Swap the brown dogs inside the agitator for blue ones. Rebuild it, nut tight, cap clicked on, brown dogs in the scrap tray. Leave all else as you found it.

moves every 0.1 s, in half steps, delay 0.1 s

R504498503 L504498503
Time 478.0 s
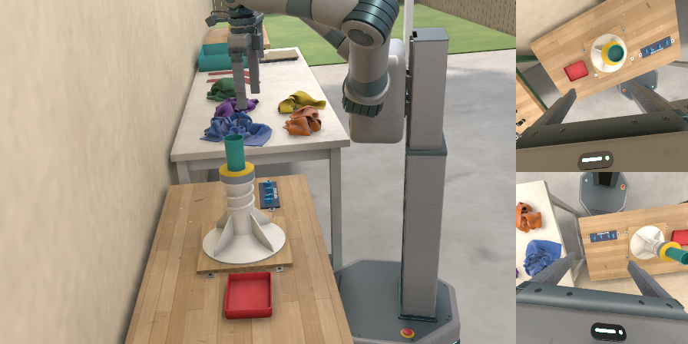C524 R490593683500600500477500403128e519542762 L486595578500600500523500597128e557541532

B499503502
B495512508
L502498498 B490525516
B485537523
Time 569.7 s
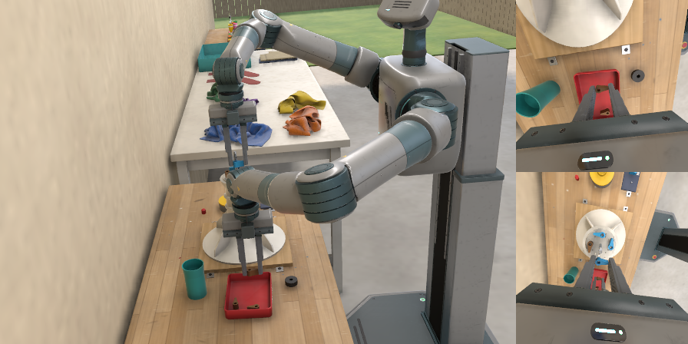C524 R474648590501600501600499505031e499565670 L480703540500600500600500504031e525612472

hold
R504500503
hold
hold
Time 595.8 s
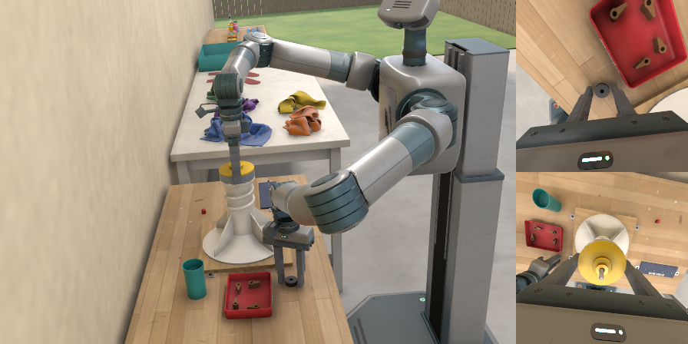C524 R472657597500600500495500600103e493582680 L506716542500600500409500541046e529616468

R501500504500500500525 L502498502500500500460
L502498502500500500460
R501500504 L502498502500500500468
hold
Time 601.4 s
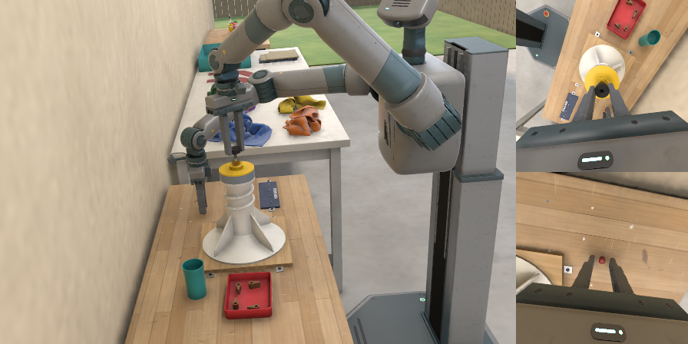C524 R434715654500600500495500600036e497619707 L472638597500600500419500441032e527530545

hold
hold
hold
hold
R502496498500500500464
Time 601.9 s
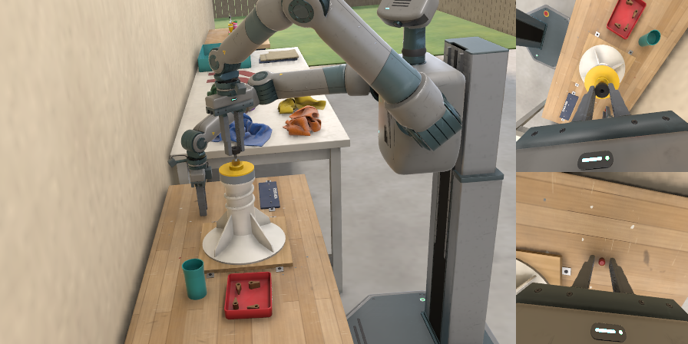C524 R434716655500600500495500600036e497621707 L472638597500600500419500441032e527530545

hold
hold
hold
R502488498 L502504498e499506510
R502470498 L502512498
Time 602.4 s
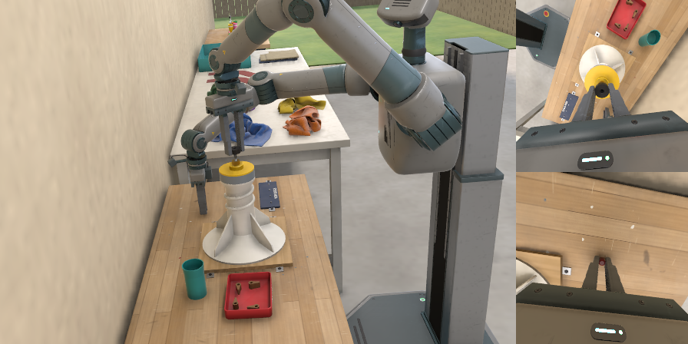C524 R434716654500600500495500600015e497620707 L472638597500600500419500441032e527530545

R504442501 L504522499
R508414501 L504524499
R520390505 L504522499500526500500e471530478
R539374512 L502514498500572500500e450556436
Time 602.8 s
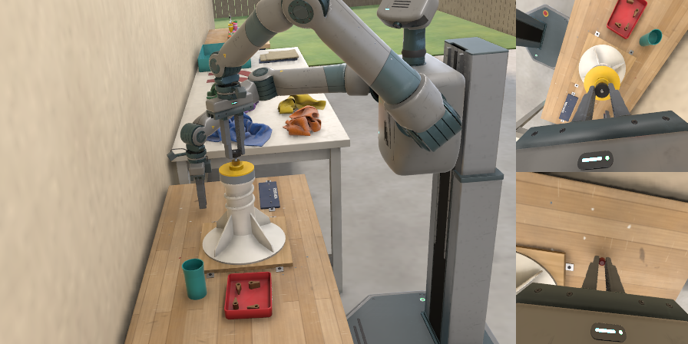C524 R435706655499600500495500600015e497614710 L472642597500600500419500441032e526532546

R556364518 L502506498500614500500e445568418
R570362522 L504504499500636500500
R576362523 L504504499500644500500e444586423
R579364525e539422554 L502504498500646498500
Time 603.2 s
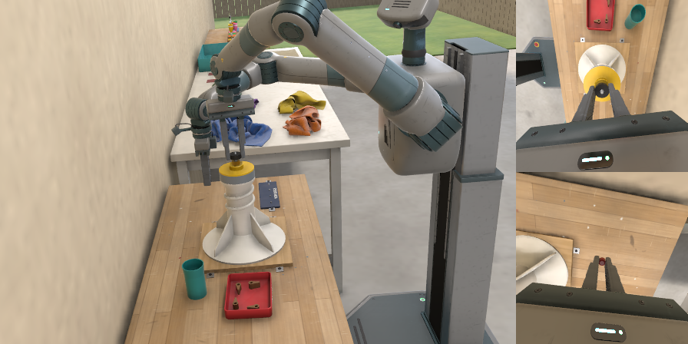C524 R444684657499600500495500600015e503600721 L472643597500600499400500501032e518542533

R581364526 L502504498500648498500
R581364526 L504504499500648498500e463566460
R581364528 L504504499500648498500
R579364525 L504504499500648498500e471558474
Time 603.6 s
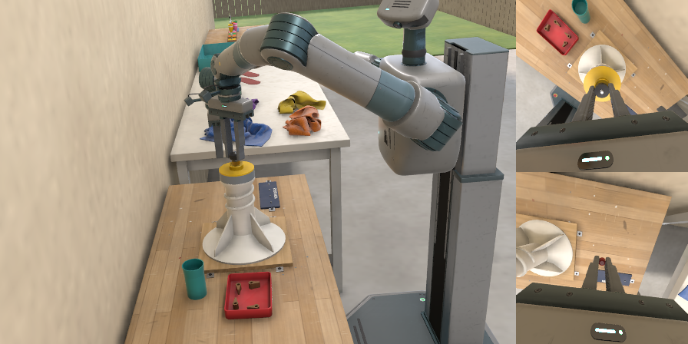C524 R457661662499600500495500600015e511587730 L472643597499600500436500577032e512553525

R577368525 L504502499500648498500
R574374523 L504502499500648498500e476552483
R566392519 L504502499500648498500
R552414515 L504502499498648498500e477550489
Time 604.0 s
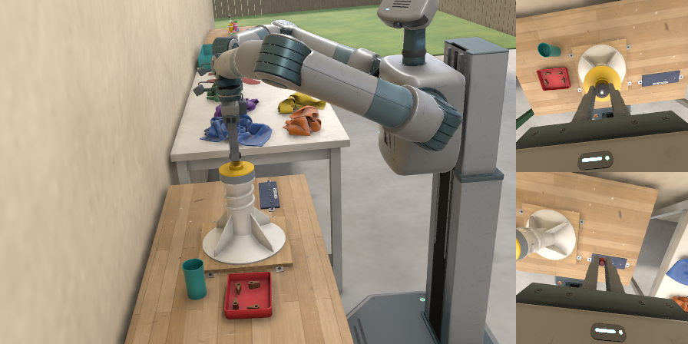C524 R470639666499600500495500600015e520578737 L472643597499600500517500599032e508561521

R537442509 L504502499498648498500
R520466505 L504502499498648498500e481544493
L505502497498648500500
L505502497498648500500e484540496
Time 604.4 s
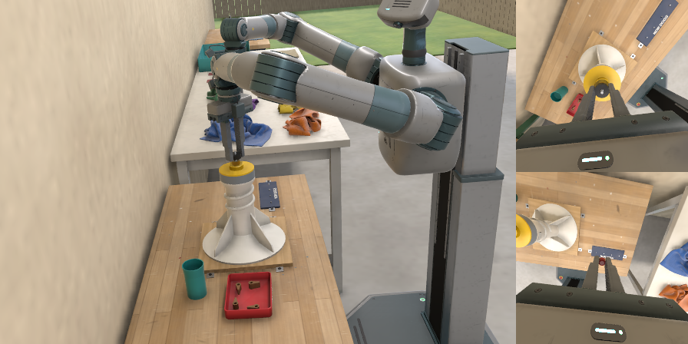C524 R475629668500600500495500600015e522574738 L472643597500600501586500551032e505569518

L505502497498648500500
L503502496498648500500e486538500
L503502496498648500500
L503502496498648500500e488534500
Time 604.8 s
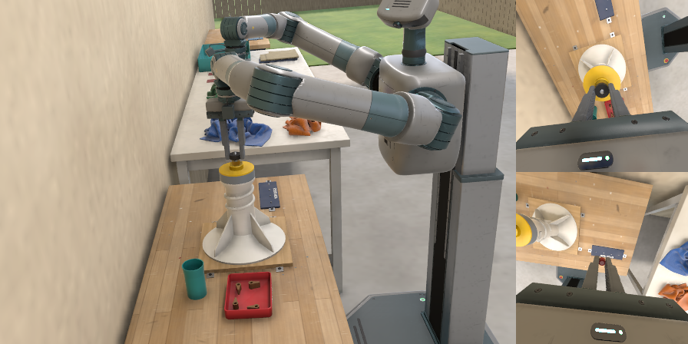C524 R475629668500600500495500600015e522574738 L472643597500600501595500467032e503575518

L503502496498644500500e492522503
L502502498498638500500
L502502498498634500500e491522505
L502502498500638500500
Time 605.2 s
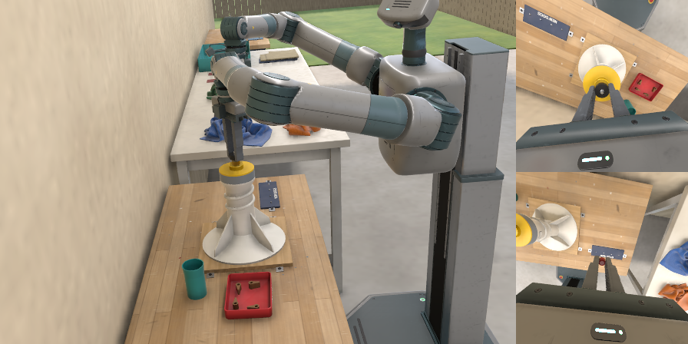C524 R475629668500600500495500600015e522575738 L472643597500600500539500408032e502579517

L502502498500644500500e492524503
L502502498500646500500
L502502498500648500500
L502502498500648500500e492530501
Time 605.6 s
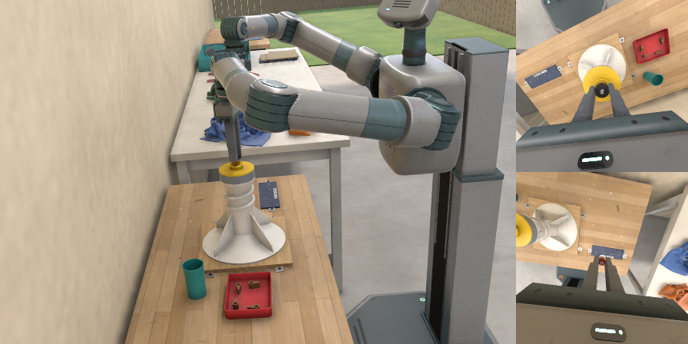C524 R475629668500600500495500600015e522575738 L472643597500600500458500409032e500583517

L502500498500634500500
L502500498500590500500
L502500498500546500500
hold
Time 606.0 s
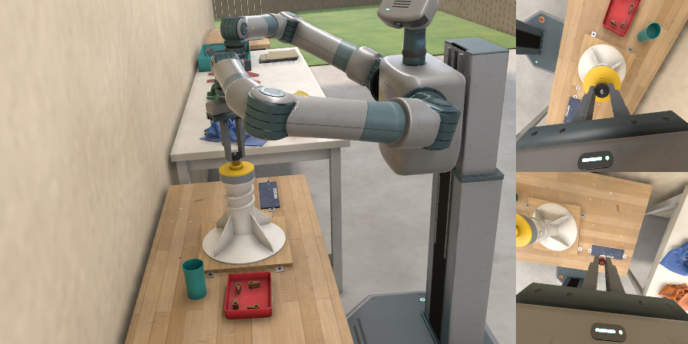C524 R475629668500600500495500600015e522575738 L472643597500600500412500453032e500586517

hold
hold
L502500498500500500514
hold
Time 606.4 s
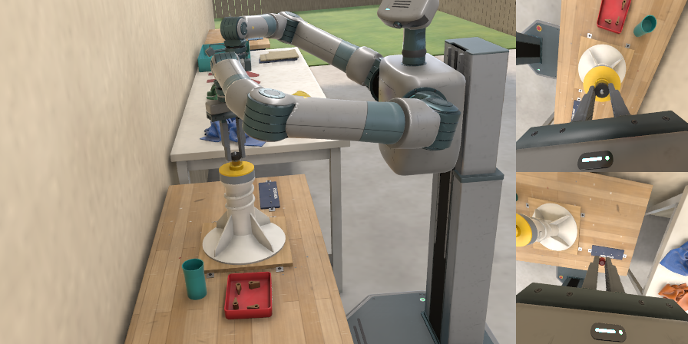C524 R475629668500600500495500600015e522575738 L472643597500600500409500460032e500586517

hold
hold
hold
L502498498500466502500
L502498498500418502500
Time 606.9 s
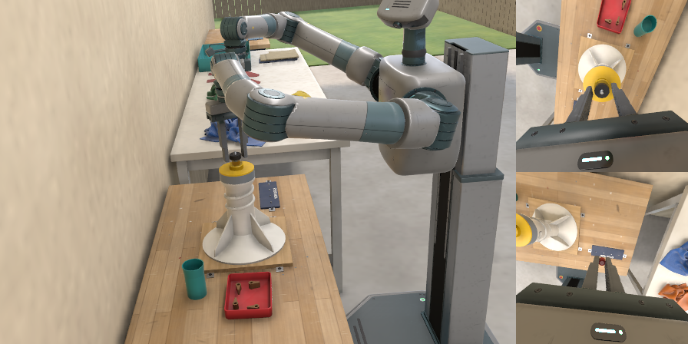C524 R475629668500600500495500600015e522575738 L472643597500600500409500459046e500586518

L502498498500378500500e504482503
L502498498500360500500
L502498498500356500500e508470501
L504498499500354502500
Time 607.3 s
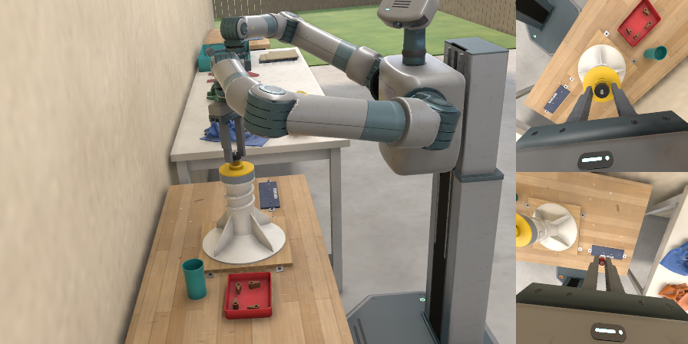C524 R475629668500600500495500600015e522575738 L472643597500600500455500410046e501582517

L502498498500354502500
L502496498500354502500e508472503
L502498498500354500500
L502496498500354500500e509468505
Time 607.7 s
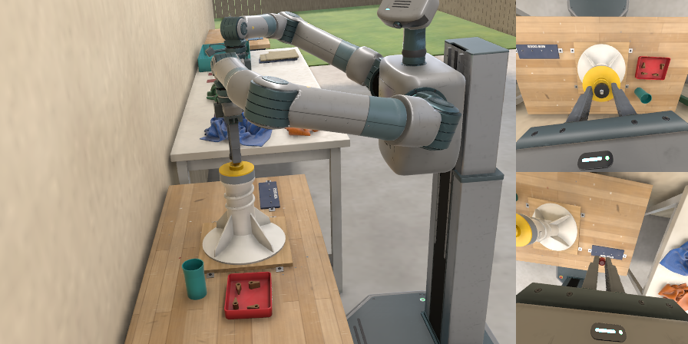C524 R475629668500600500495500600015e522574738 L472643597500600500539500408046e502577518

L502498500500354500500
L502498498500354502500e511466508
L502498498500352502500
L502498498500352502500e513464508
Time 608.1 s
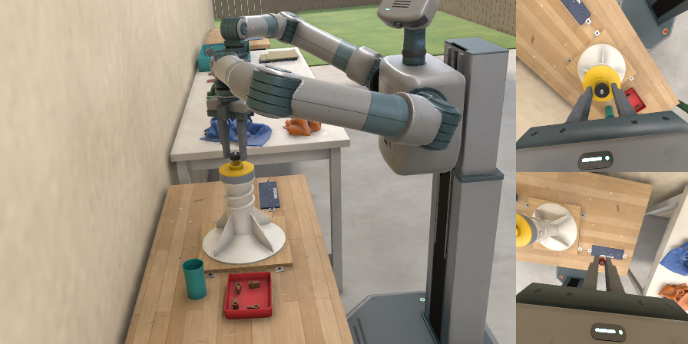C524 R475629668500600500495500600015e522575738 L472643597500600500595500470046e504571518

L502498498500354500500
L502498498502354500500e512462512
L502498498500354500500
L502498498500354500500e516458516
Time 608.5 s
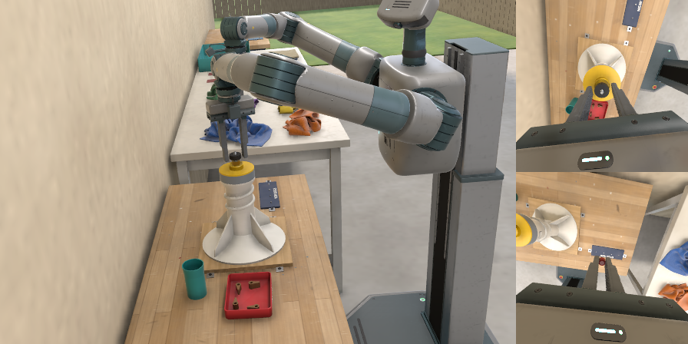C524 R475629668500600500495500600015e522574738 L472643597500600500584500554046e507564520

L502498498500354500500
L502496498500354502500e517458521
L502496498500354500500
L502496498500354500500e519454525
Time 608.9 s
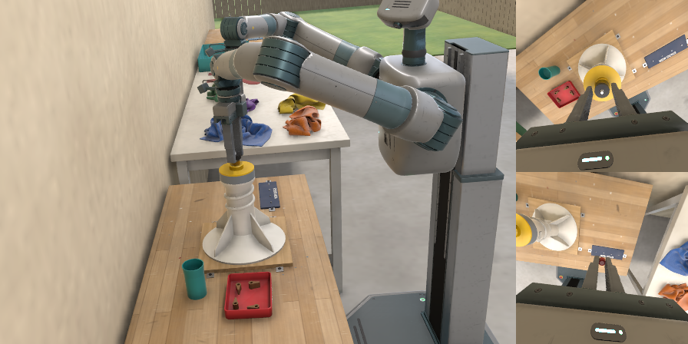C524 R475629668500600500495500600015e522575738 L472643597500600500514500599046e510557523

L502498498500352500500
L502498498500352502500e524452534
L502498498500354502500
L502498498500354502500e527452540
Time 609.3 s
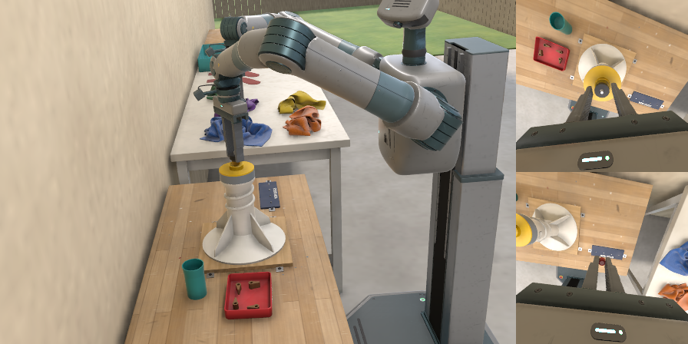C524 R475629668500600500495500600015e522575738 L472643597500600500433500574046e514548528

L504496499500354500500
L502496498500354500500e528452548
L502498498500364502500
L502498498500380502500
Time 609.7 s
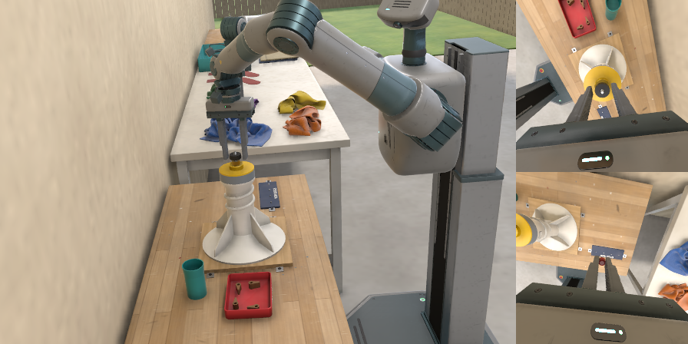C524 R475629668500600500495500600015e522574738 L472643597501600500400501498046e519540536

L504498499500394500500e538450576
L503498496500424500500e539452578
L500496498500458502500
hold
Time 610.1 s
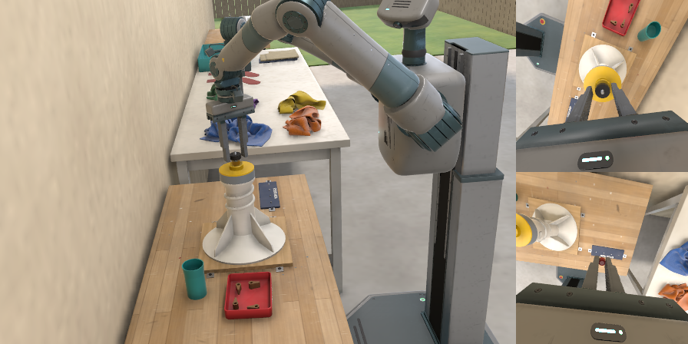C524 R475629668500600500495500600015e522575738 L472643597501600500418500443046e526532547

hold
hold
hold
L504498499500500500460
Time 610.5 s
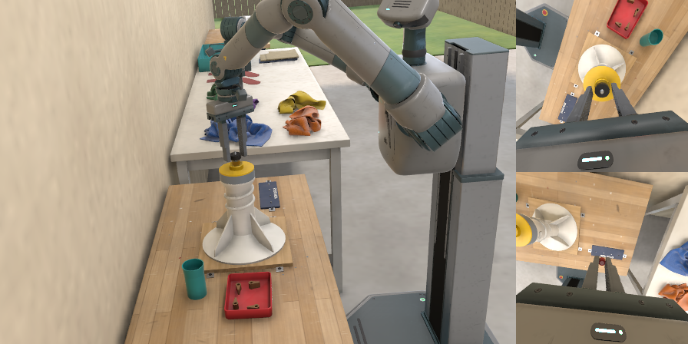C524 R475629668500600500495500600015e522574738 L472643597500600500420500441046e526531548

L504498499500500500460
L502498498500500500460
L502498498500500500490
L504500499500518500490e483516479
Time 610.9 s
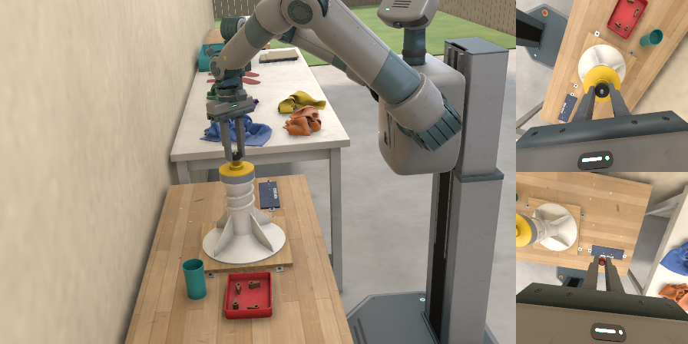C524 R475629668500600500495500600015e522575738 L472643597500600500420500441033e526531547

L504500499502564500490e459546434
L502500498502608500500
L502500498502634500500
L504500499502644498500e445584419
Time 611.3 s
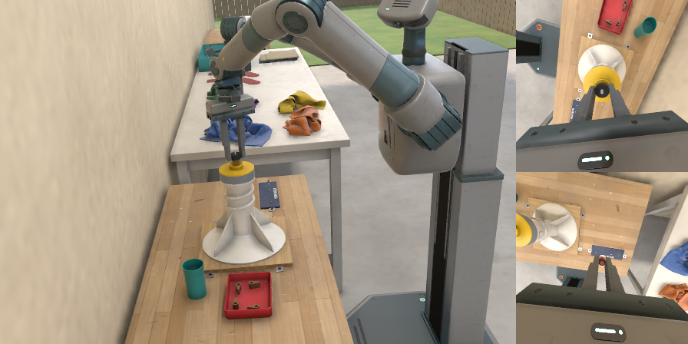C524 R475629668500600500495500600015e522574738 L472643597500600499403500476033e520538537

L502500498500646498500
L502500498502648498500
L504500499502648498500
L504500499500648498500e469562465
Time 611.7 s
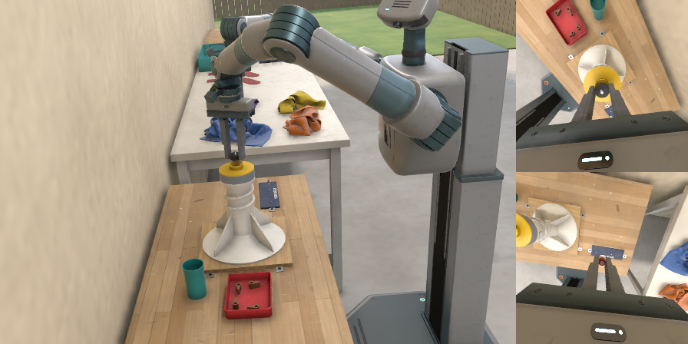C524 R475629668500600500495500600015e522575738 L472643597499600499413500549033e514548528

L504500499500646498500
L504500499500646498500e475552480
L504500499500646498500
L504500499500648498500e476550486
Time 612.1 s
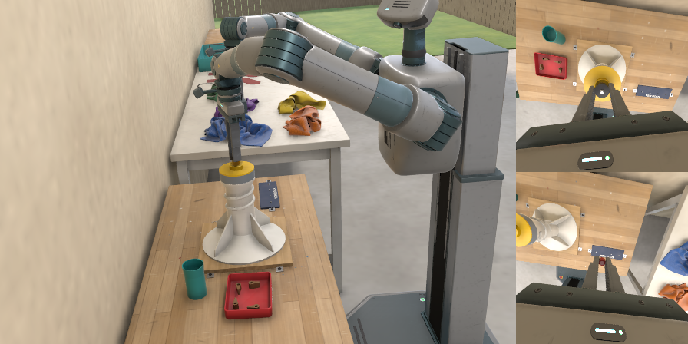C524 R475629668500600500495500600015e522575738 L472643597499600500481500598033e510557522

L504500499498648498500
L505500497498648498500
L505500497498646500500e481546491
L505500497500646500500
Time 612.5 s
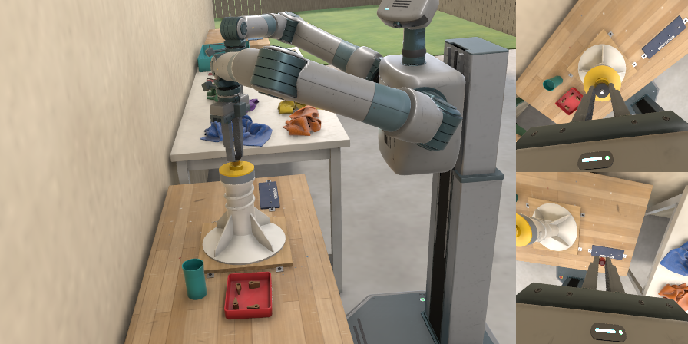C524 R475629668500600500495500600015e522574738 L472643597500600500571500571033e506567519

L505500497500646500500e484540496
L503500496500646500500
L503500496500646500500e486538498
L503500496500644500500
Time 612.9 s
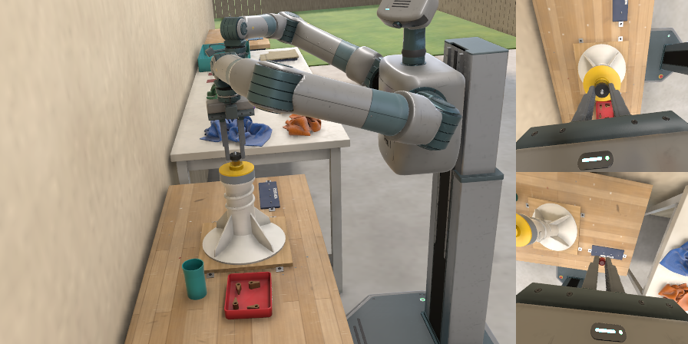C524 R475629668500600500495500600015e522574738 L472643597500600500600500492033e503573518

L503500496500640500500e488534500
L503500496500634500500e492522501
L503500496500636500500e493514503
L503500496500640500500
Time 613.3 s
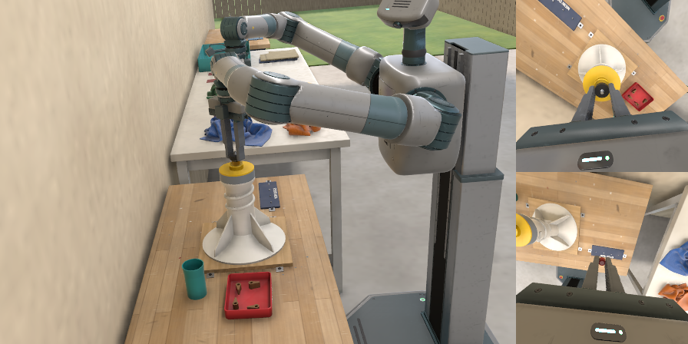C524 R475629668500600500495500600015e522574738 L472643597500600500570500428033e502577517

L502500498500644500500
L502500498500646500500e492528501
L502500498500646500500
L502500498500646500500
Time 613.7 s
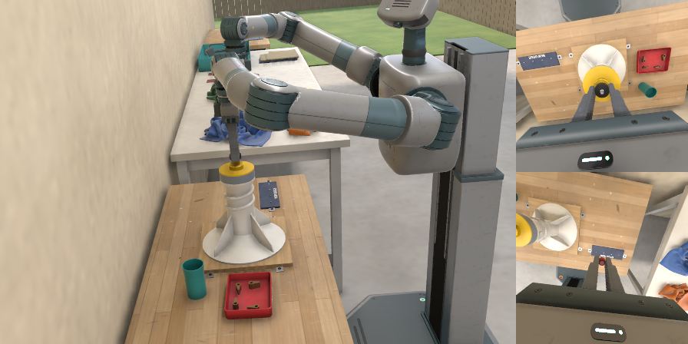C524 R475629668500600500495500600015e522575738 L472643597500600500483500402033e501581517

L502500498500646500500e492528503
L502500498500640500500
L502500498500600500500
hold
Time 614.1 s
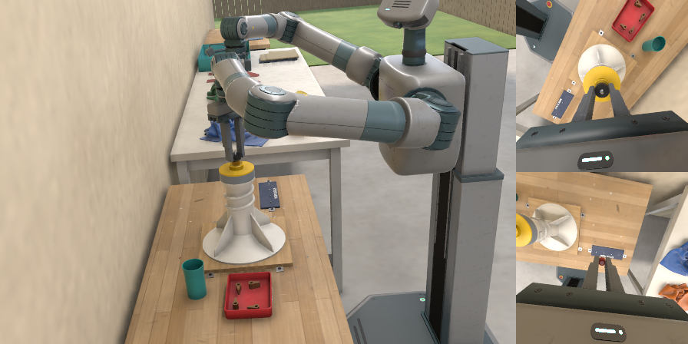C524 R475629668500600500495500600015e522575738 L472643597500600500415500447033e500586517

L502500498500518500500
hold
hold
hold
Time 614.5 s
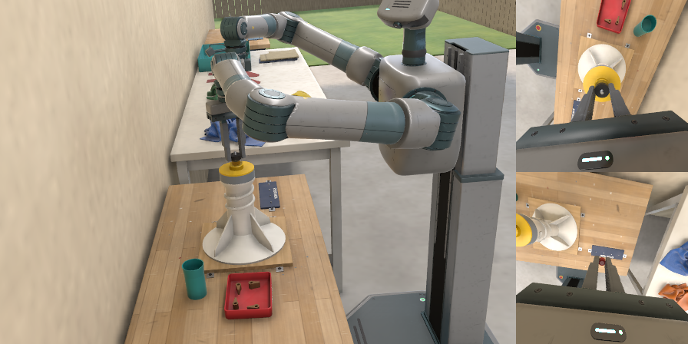C524 R475629668500600500495500600015e522575738 L472643597500600500408500460033e500586517

L502498498500500500513
hold
hold
hold
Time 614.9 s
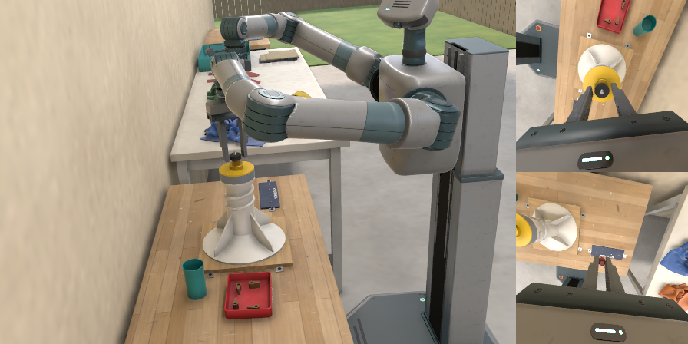C524 R475629668500600500495500600015e522575738 L472643597500600500408500460046e500586517

L502498498500474500500
L502498498500428500500
L502498498500386500500e504482501
L502498498500362500500
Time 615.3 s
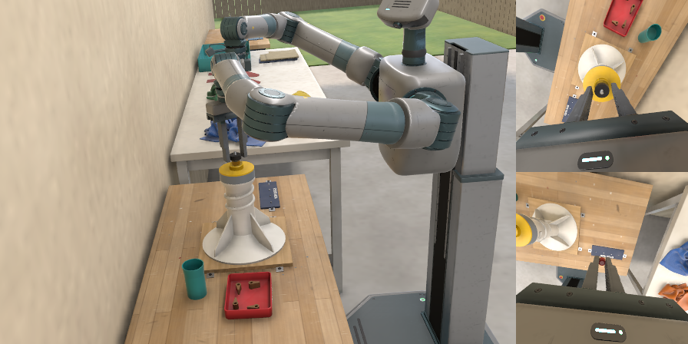C524 R475629668500600500495500600015e522574738 L472643597500600500427500432046e500585517

L502498498500356502500e508470501
L502498498500354502500
L502498498500354502500e508472503
L502498498500354500500
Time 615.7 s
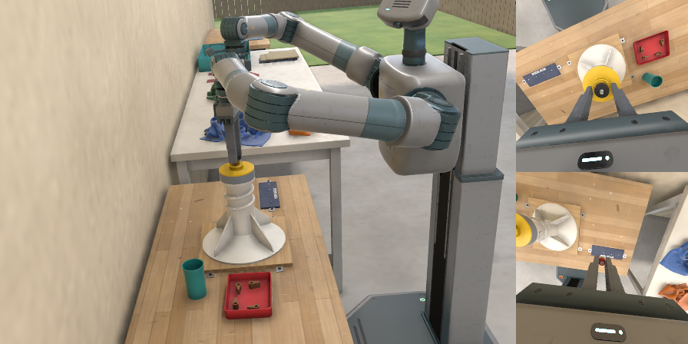C524 R475629668500600500495500600015e522575738 L472643597500600500503500400046e501580517

L502498498500354500500e508472503
L502498498500354500500
L502498498500352502500e509468505
L504498499500352500500
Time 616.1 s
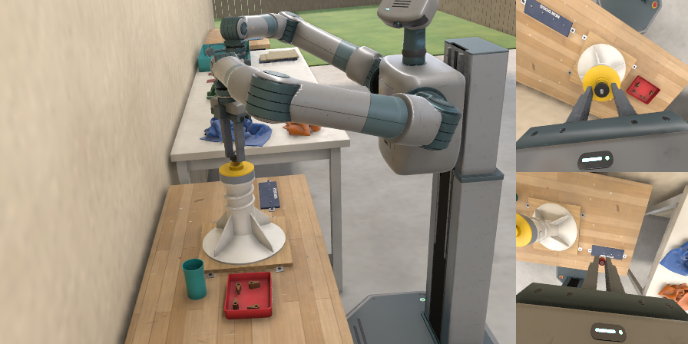C524 R475629668500600500495500600015e522574738 L472643597500600500578500438046e503575518

L504498499500354500500e511466508
L502498498500354500500
L502498498500354502500e512462512
L502498498500354502500
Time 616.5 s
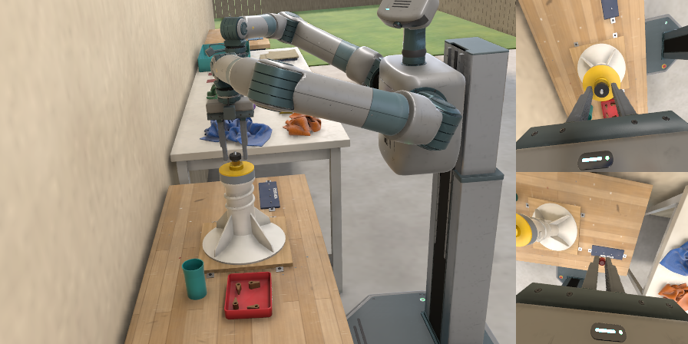C524 R475629668500600500495500600015e522574738 L472643597500600500598500520046e505569519

L502498498500354500500e514460514
L502498498500354500500
L502496498500354500500
L502498498500354500500e516460518
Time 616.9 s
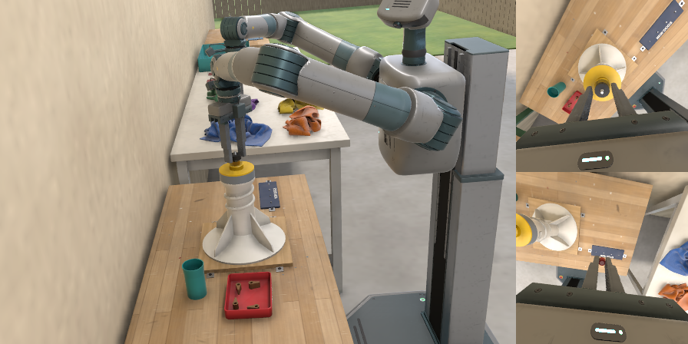C524 R475629668500600500495500600015e522574738 L472643597500600500558500581046e507563520

L502498498500354500500
L502498498500352502500e521454525
L502498498500352502500
L502498498500354502500e522454531
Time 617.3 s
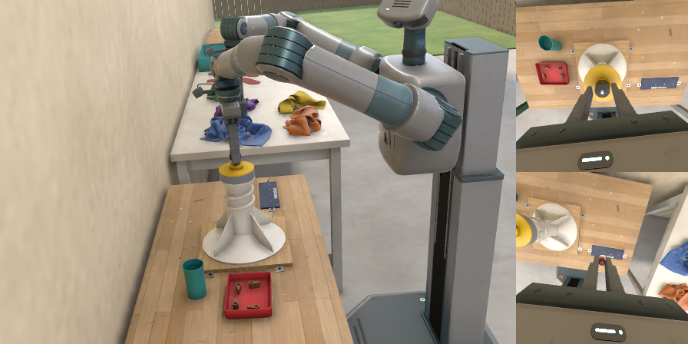C524 R475629668500600500495500600015e522575738 L472643597500600500465500594046e511553525

L502496498500354500500
L502496498502354500500e525452538
L502498498500354500500
L502498498500354502500e528452548
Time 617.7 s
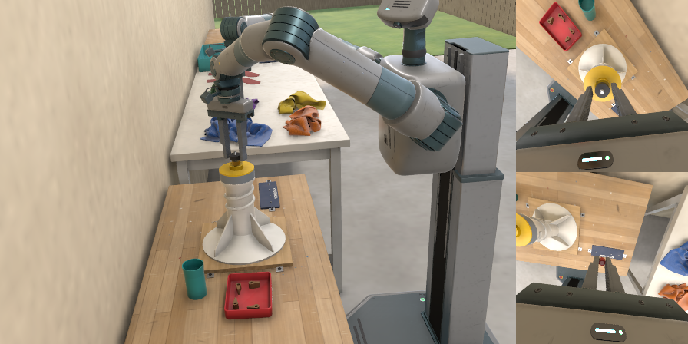C524 R475629668500600500495500600015e522575738 L472643597500600500406500534046e516545531

L502498498500362502500
L502498498500380502500e524462546
L504498499500394500500e532456563
L502498498500418500500e539450582
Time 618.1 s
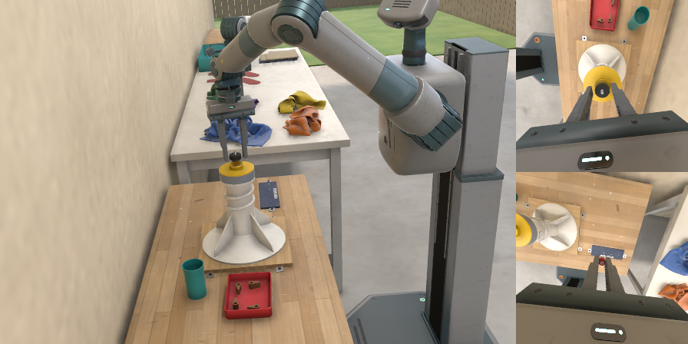C524 R475629668500600500495500600015e522575738 L472643597500600500408500461046e521537539

L500496498500448500500
hold
hold
hold
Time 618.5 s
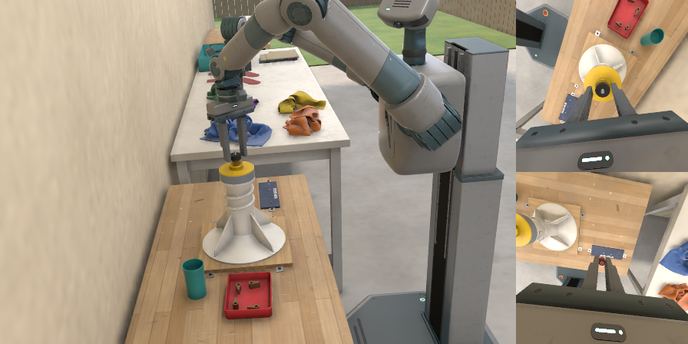C524 R475629668500600500495500600015e522575738 L472643597501600500420500441046e526532547

hold
L502498498500500502460
L504498499500500502460
L502498498500500502467
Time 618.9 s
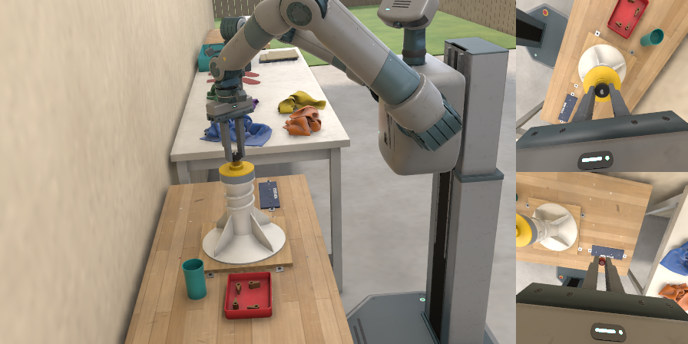C524 R475629668500600500495500600015e522575738 L472643597500600500420500441032e526532547

hold
L502498498500506500500
L504500499500544500500e470534453
L502500498500592500500
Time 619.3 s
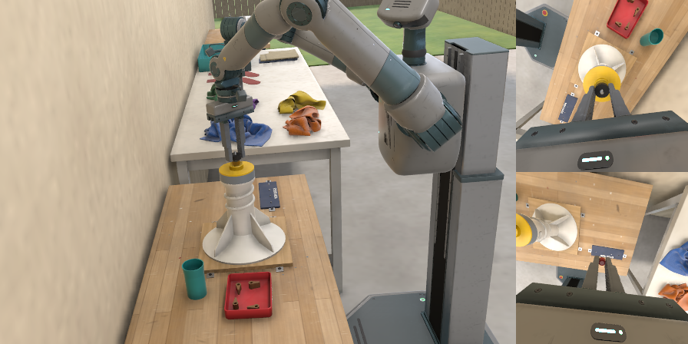C524 R475629668500600500495500600015e522575738 L472643597500600500416500446032e525533545

L502498498502626500500
L504500499502642500500e445580416
L502500498502646500500
L502500498502646498500
